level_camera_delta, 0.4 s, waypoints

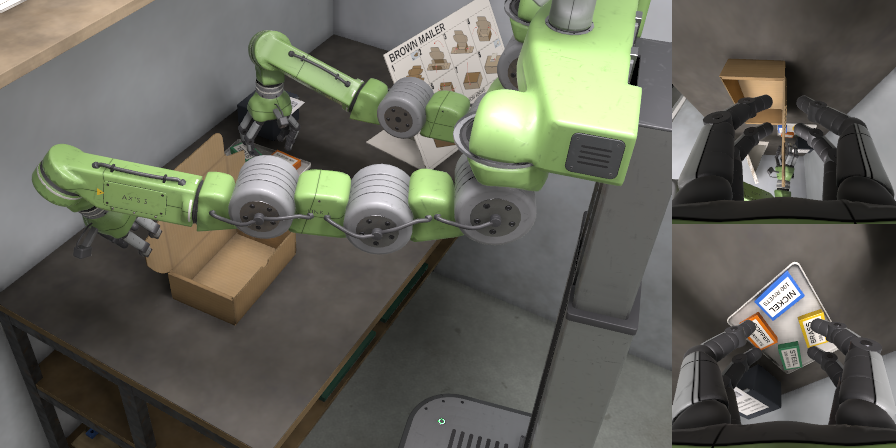R -148 1091 1513, -6 100 7, -90 -3 -44, 61, tips 19 -39 146, 18 38 147, -18 37 146, -18 -36 147. L -351 985 1081, 22 88 41, -88 0 47, 26, tips 19 21 146, 18 -21 147, -18 -21 147, -18 21 147. Base. Camera 1202, 0 66 75, 100 0 0

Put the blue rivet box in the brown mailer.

R510515490494550499496t500503500i500499500m500499500r500499500 L500501499500500500501t500501500i500500500m500500500r500500500 B500500500
